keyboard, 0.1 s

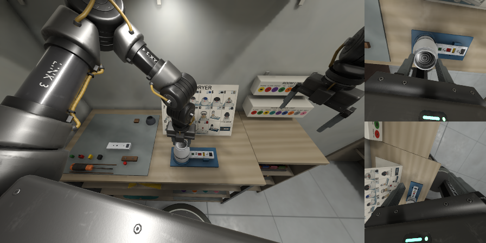R 396 298 281, 0 100 0, 52 0 -86, 110. L -3 491 292, 0 100 0, 99 0 -14, 55. Base. Camera 639, 0 76 65, 100 0 0

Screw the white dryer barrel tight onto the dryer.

L> z15
